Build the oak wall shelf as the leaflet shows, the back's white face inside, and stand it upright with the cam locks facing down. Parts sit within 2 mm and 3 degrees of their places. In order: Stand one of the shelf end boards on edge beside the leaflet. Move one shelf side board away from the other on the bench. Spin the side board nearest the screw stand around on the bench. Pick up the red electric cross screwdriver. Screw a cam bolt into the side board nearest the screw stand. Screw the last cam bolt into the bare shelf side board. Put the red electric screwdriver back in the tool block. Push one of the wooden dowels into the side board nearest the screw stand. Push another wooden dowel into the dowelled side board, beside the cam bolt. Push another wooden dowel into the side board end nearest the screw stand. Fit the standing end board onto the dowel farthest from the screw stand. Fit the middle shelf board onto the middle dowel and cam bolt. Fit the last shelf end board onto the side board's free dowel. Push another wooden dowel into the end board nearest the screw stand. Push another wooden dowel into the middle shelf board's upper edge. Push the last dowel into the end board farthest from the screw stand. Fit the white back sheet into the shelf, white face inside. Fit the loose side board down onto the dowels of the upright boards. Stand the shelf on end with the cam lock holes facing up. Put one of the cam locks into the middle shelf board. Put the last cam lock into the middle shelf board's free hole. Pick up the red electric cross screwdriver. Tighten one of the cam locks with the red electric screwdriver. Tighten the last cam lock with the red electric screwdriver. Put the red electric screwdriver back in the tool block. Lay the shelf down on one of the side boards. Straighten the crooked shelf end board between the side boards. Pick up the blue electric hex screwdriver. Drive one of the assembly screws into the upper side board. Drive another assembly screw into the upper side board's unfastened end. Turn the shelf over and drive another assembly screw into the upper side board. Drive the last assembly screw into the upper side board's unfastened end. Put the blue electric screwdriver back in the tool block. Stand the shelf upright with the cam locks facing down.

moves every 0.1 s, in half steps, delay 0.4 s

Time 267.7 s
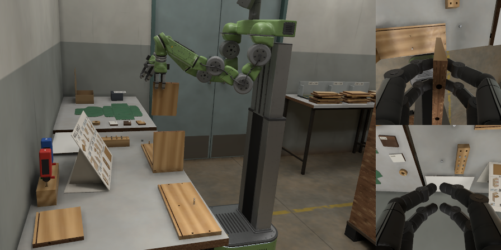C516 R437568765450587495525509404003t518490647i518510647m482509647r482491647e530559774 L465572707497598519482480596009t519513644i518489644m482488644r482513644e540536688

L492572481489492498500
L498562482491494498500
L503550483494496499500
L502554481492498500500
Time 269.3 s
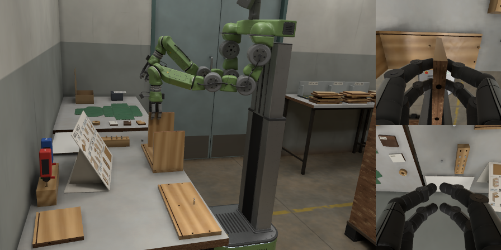C516 R436568765450587495525509404003t518490647i518510647m482509647r482491647e530559774 L462612694500600500471500596009t518513644i518489644m482488644r482513644e538558687

L502496500
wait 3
L508498488
L511500475
L512500469500498500500
L512502469
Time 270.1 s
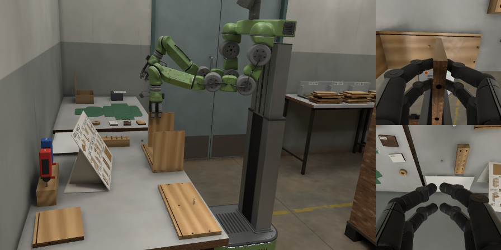C516 R436568765450587495525509404003t518490647i518510647m482509647r482491647e530559774 L462612694500600500471500596009t518513644i518489644m482488644r482513644e538558687

L511506473500498498500
L510508480
L506504489
hold
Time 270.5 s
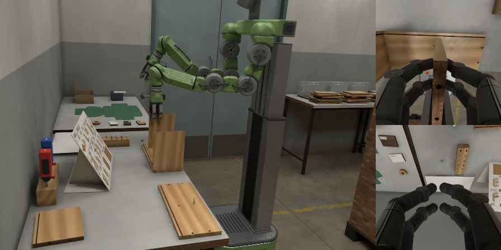C516 R436568765450587495525509404003t518490647i518510647m482509647r482491647e530559774 L463613690500600500470500596009t518513644i518489644m482488644r482513644e540558686

L502496500
hold
hold
hold
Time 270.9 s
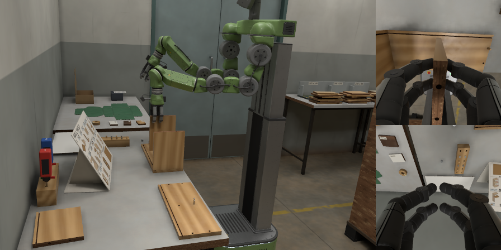C516 R436568765450587495525509404003t518490647i518510647m482509647r482491647e530559774 L464615686501600500470500595009t518513644i518489644m482488644r482513644e541560684

L504500497
L502504498502500500500
L502504500
L502504500
L504506499
L504506499
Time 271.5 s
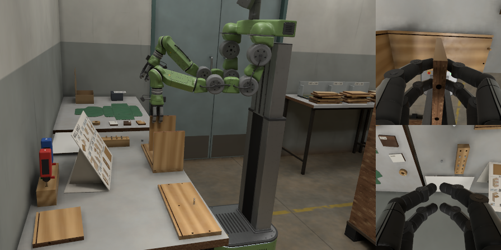C516 R436568765450587495525509404003t518490647i518510647m482509647r482491647e530559774 L464615686501600500470500595009t518513644i518489644m482488644r482513644e541560684

L504504499
L504506499
L504506499
L504504499
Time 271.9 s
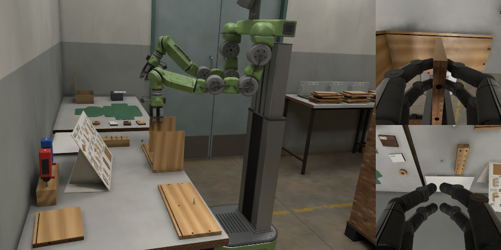C516 R436568765450587495525509404003t518490647i518510647m482509647r482491647e530559774 L464617686501600501470499595009t518513644i518489644m482488644r482513644e541560684

L504502499t501470481i500544465
hold
hold
L502510500
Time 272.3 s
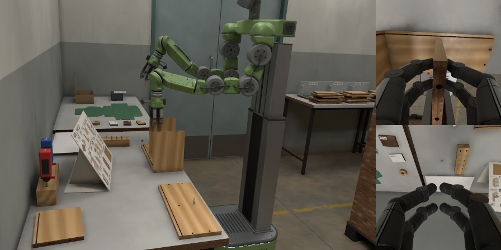C516 R436568765450587495525509404003t518490647i518510647m482509647r482491647e530559774 L464619686501600501470499595009t518513644i518489644m482488644r482513644e541561684

L502520500
L504526499
L505532497
L505538497
L504542497t499468479i500543467m500544467r500456467
L505548497
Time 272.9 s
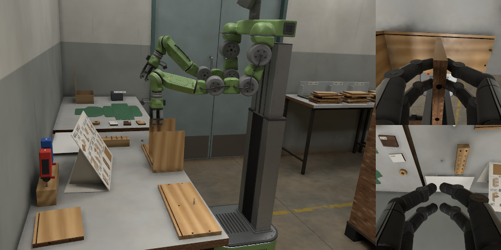C516 R436568765450587495525509404003t518490647i518510647m482509647r482491647e530559774 L464620686500600501470499595009t519513644i518489644m482488644r482513644e541562684

L506552499
L508550498
L507546496
hold
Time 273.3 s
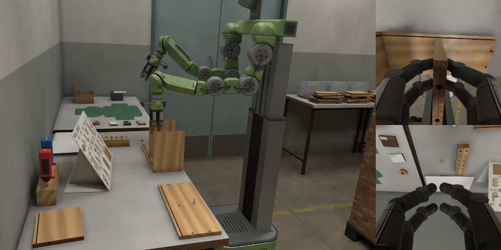C516 R437568765450587495525509404003t518490647i518510647m482509647r482491647e530559774 L464622686499600501470499595008t519513644i518489643m482488643r482513643e540563683

hold
L505534497
L505522497
L505510497
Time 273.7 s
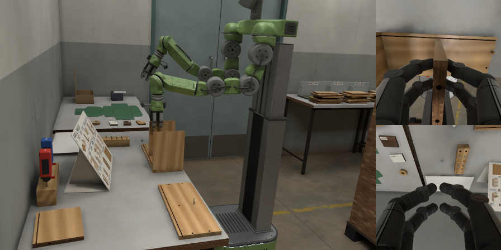C516 R438568765450586495525509404003t518490647i518510647m482509647r482491647e530559774 L464623686499600501470499595008t518513644i518489643m482488643r482513643e540563683

L506502499t500475486i500535478m500536478r500464478
L506500499t500491496i500514494m500514494r500486494
Lt500501500i500500501m500501500r500499500
Lt500501500i500499500m500499500r500500499
Lt500501500i500499500r500500499
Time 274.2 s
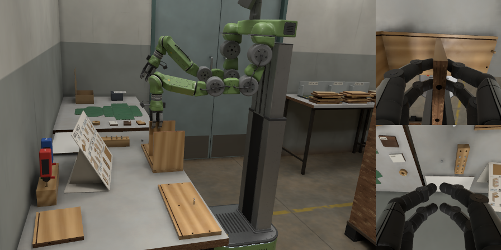C516 R437568765450587495525509404003t518490647i518510647m482509647r482491647e530559774 L464623686500600501470499595008t518513644i518489643m482488643r482513643e540563684

hold
Lt500499499
hold
Li500501499m500501499r500498500
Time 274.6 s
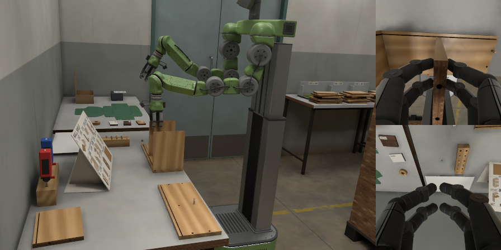C516 R436568765450587495525509404003t518490647i518510647m482509647r482491647e530559774 L464622686501600501470499595013t518516645i518487645m482486645r482515645e541563684

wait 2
Lr500497499
L504494499t500501499i500498499m500498499r500500499
L504466499t500509501i500488501m500489501r500508501e498492498
L504438497t500512502i500486502m500486502r500512502e494482499
Re498500500 L508434488t500509502m500490502r500511502e499476496
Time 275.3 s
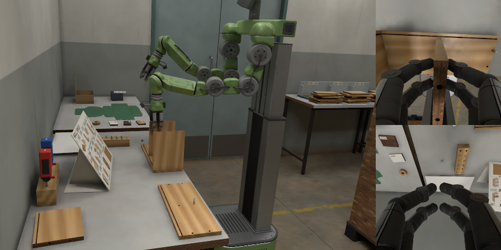C516 R436568765450587495525509404003t518490647i518510647m482509647r482491647e530559774 L464623686501600501470499595014t518517644i518486644m482486644r482516644e541563684

L520450477500504500500i500495502m500495502r500506502
L539464453500508500500r500502501
L557474429500512500500t500500501
L566480415500514500500
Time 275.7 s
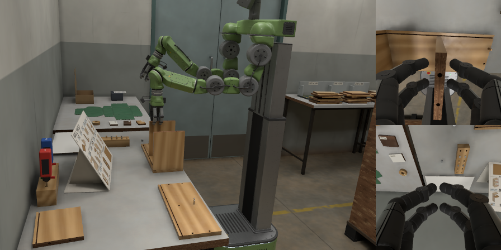C516 R436568765450587495525509404003t518490647i518510647m482509647r482491647e530559774 L464615685501600501470499595035t518526645i518475645m482475645r482524646e541561684

L569484412500516498500
L566486417500516498500
L558490426500514498500
L545494443500510498500
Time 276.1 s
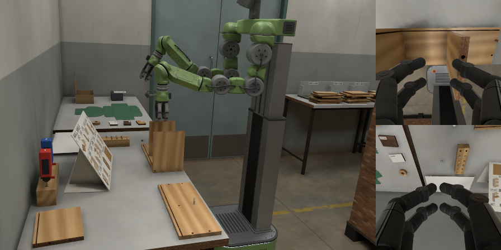C516 R436568765450587495525509404003t518490647i518510647m482509647r482491647e530559774 L473607674500600501476499597040t518528646i518472647m482472647r482528647e548559680

L536496456500508498500
L542496446500510498500
L550496436500512500500
L545496443500510500500e524512487
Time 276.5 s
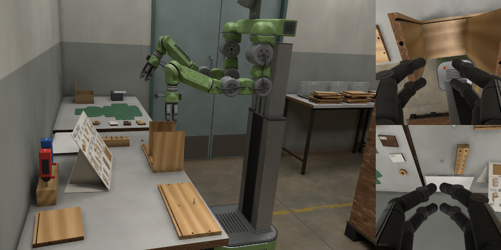C516 R437568765450587495525509404003t518490647i518510647m482509647r482491647e530559774 L486604657500600501487499599039t518528647i518472647m482472647r482528647e558560675

L538498455498508500500e514512489
L535500460498508498500e514510489
L536500456500508498500e512508489
L542502448500508500500
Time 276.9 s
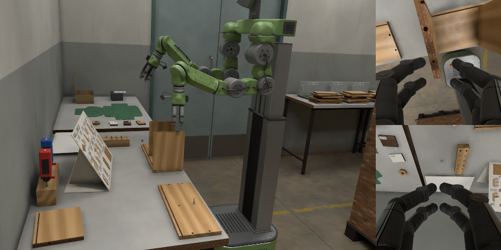C516 R436568765450587495525509404003t518490647i518510647m482509647r482491647e530559774 L495604646500600501494499600039t518528647i518472647m482472647r482528647e564561672

L548502439500510500500
L560504426498514500500
L566508417498514500500
L565510419500514500500
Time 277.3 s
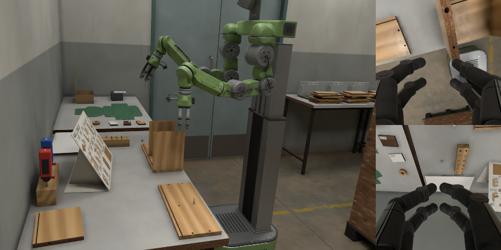C516 R436568765450587495525509404003t518490647i518510647m482509647r482491647e529560774 L502604636500600501500499600039t518528647i518472647m482472647r482528647e567563669

L558510426500514498500
L545510443498510498500
L536508456498508498500
L542510448498510500500e506500482
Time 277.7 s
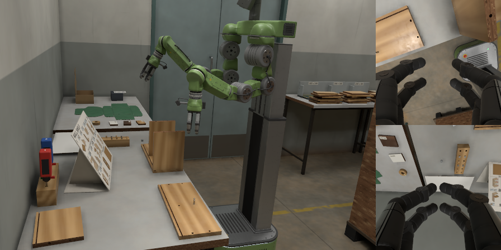C516 R437568765450587495525509404003t518490647i518510647m482509647r482491647e529560774 L515605620500600501510499599039t518528647i518472647m482472647r482528647e572566666

L557516431498512500500e511496475
Re500496500 L567522419498514500500e509508465
L566524417498516500500
L555522429498514500500
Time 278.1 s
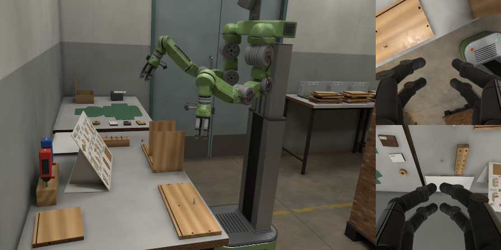C516 R436568765450587495525509404003t518490647i518510647m482509647r482491647e529560774 L524607607500600501518499598039t518528647i518472647m482472647r482528647e574568661

L543518444498510500500
L539516453498508500500
L539516453498508498500
L541518451498510498500
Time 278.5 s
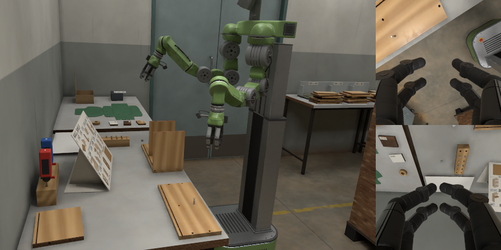C516 R437568765450587495525509404003t518490647i518510647m482509647r482491647e530559774 L538613590500600501528499596039t518528647i518472647m482472647r482528647e576569655

L544522448498510500500
L541522451500508500500
L538520455500508500500
L541522451498510500500
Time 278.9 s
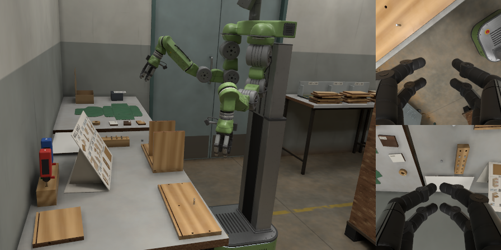C516 R436568765450587495525509404003t518490647i518510647m482509647r482491647e530559774 L546617579500600501535499594039t518528647i518472647m482472647r482528647e577571648

L545526443498510500500
L541524451498508500500
L533520462498508500500
L535520460498508500500
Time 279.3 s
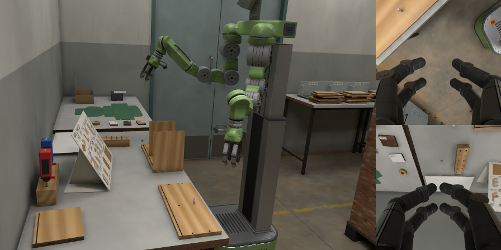C516 R437568764450587495525509404003t518490647i518510647m482509647r482491647e530559774 L554622568500600502541498591039t518528647i518472647m482472647r482528647e579572640

L536522458498508498500
L525514472
L511504492498502500500
L502498502
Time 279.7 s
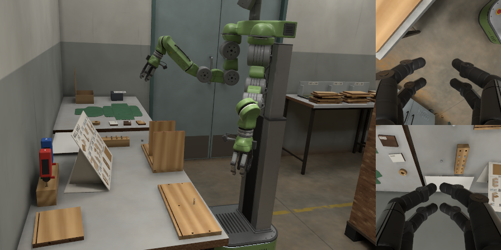C516 R437568764450587496525509404003t518490647i518510647m482509647r482491647e530559774 L563627558500600502547499588039t518528647i518472647m482472647r482528647e581572632

hold
hold
hold
L498498502
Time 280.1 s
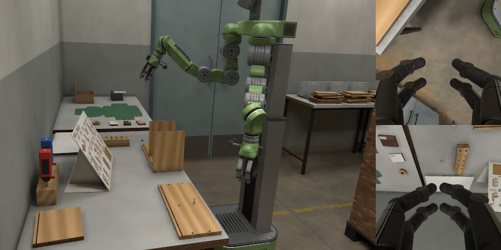C516 R437568764450587496525509404003t518490647i518510647m482509647r482491647e530559774 L567630552500600501550499587039t518528647i518472647m482472647r482528647e583571627

L499498504
hold
L501498504
hold
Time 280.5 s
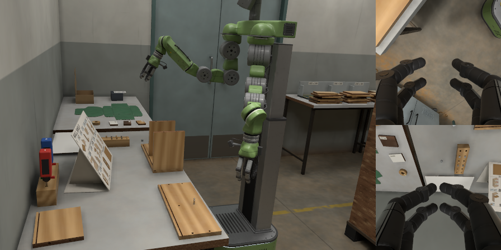C516 R436568765450587496525509404003t518490647i518510647m482509647r482491647e530559774 L567630552500600501550499587039t518528647i518472647m482472647r482528647e583571627

hold
Lt500504501i500496501m500496501r500504501
Lt500523502i500477502m500477502r500523502
Lt500549495i500450496m500450496r500550496
Lt500561483i500437484m500437484r500563484
Lt500547480i500448479m500448479r500551479
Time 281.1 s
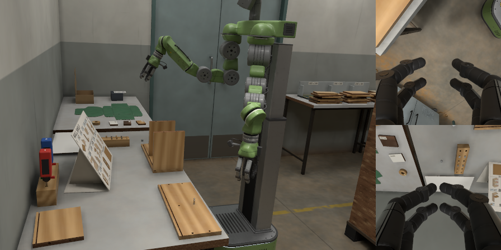C516 R436568765450587496525509404003t518490647i518510647m482509647r482491647e530559774 L566630553500600501550499587039t518528647i518472647m482472647r482528647e582571628

Lt500525485
Lt500509493
Lt501508493m500497497
Lt501506494
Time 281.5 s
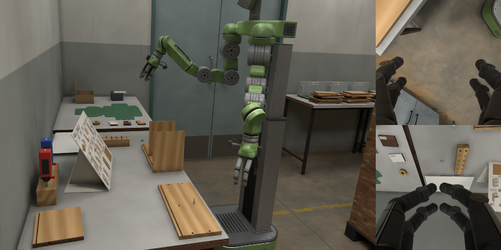C516 R437568764450587496525509404003t518490647i518510647m482509647r482491647e530559774 L566630553500600501550499587126t518576643i518427645m482427645r482574645e582571628

Lt500501498
B502504497
B505510491
B509517485
